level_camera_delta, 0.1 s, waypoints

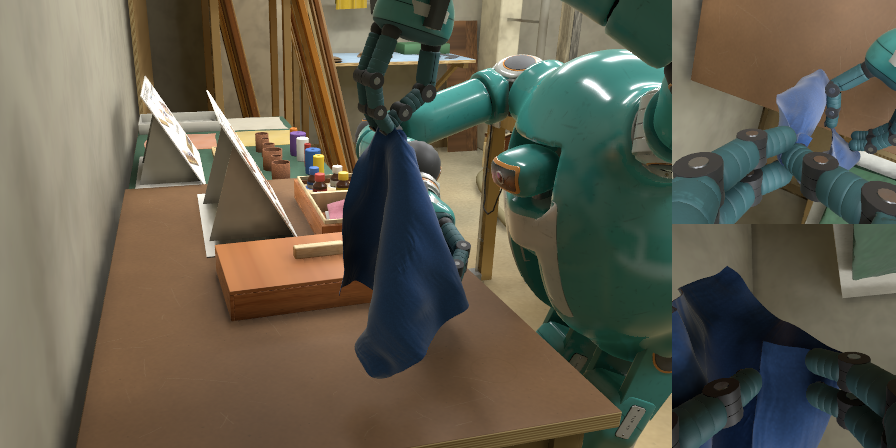R 104 322 691, -5 34 -94, 100 2 -5, 26, tips 0 -22 145, 12 21 147, -12 21 147. L 53 134 698, -27 96 -7, 85 27 44, 0, tips 0 7 145, 12 -1 147, -12 -2 145. Base. Camera 502, 0 34 94, 100 0 0

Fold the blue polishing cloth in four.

R500500500499502500501t500499500i500500500m500501500 Lt500475485i500520489m500516491 B500501500
